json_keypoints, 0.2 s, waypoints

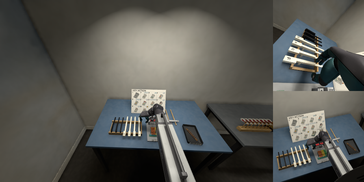R 620 118 135, 0 -1 -100, 41 91 -1, 35, tips 15 22 122, 24 72 123, 6 73 123, -8 31 78, -18 32 70. Base. Camera 43 174 872, 83 2 -56, 3 -100 0
{"arm": {"points": [620.2, 119.1, 255.0, 609.0, 93.0, 135.3, 631.2, 143.1, 134.8], "thumb": [15.5, 22.4, 122.2], "index": [24.0, 71.8, 122.8], "middle": [5.9, 72.7, 122.9], "ring": [-8.3, 31.3, 77.7], "little": [-18.2, 31.8, 70.0]}, "base": [0.0, 0.0, 0.000]}

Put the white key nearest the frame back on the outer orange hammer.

{"arm": {"points": [610.9, 134.8, 255.0, 602.8, 108.2, 135.1, 616.9, 161.0, 134.9], "thumb": [15.5, 22.5, 122.2], "index": [24.1, 72.4, 122.8], "middle": [5.9, 72.5, 122.9], "ring": [-8.3, 31.0, 76.7], "little": [-18.0, 32.1, 70.6]}, "base": [0.0, 0.1, 0.000]}
